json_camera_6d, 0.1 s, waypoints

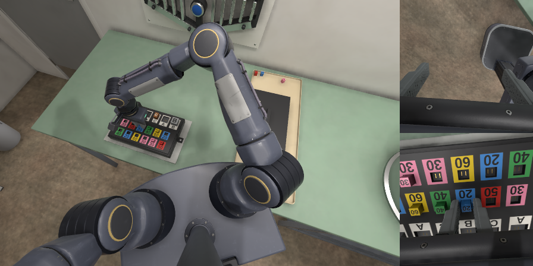R -249 -35 755, 0 40 92, -95 -29 13, 20. L -496 143 360, 0 40 91, 94 -32 14, 110. Base. Head -15 66. Camera 744, 0 -40 -91
{"right": {"position": [-0.249, -0.035, 0.755], "rotation": [-0.315, 0.869, -0.382, -0.949, -0.288, 0.128], "gripper": 0.020}, "left": {"position": [-0.496, 0.143, 0.360], "rotation": [-0.354, -0.856, 0.377, 0.935, -0.323, 0.145], "gripper": 0.110}, "base": [0.000, 0.000, 0.000], "head": [-0.260, 1.153]}

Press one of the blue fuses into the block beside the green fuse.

{"right": {"position": [-0.250, -0.035, 0.755], "rotation": [-0.323, 0.866, -0.382, -0.947, -0.296, 0.128], "gripper": 0.027}, "left": {"position": [-0.496, 0.143, 0.360], "rotation": [-0.340, -0.859, 0.383, 0.940, -0.310, 0.139], "gripper": 0.110}, "base": [0.000, 0.000, 0.000], "head": [-0.255, 1.148]}
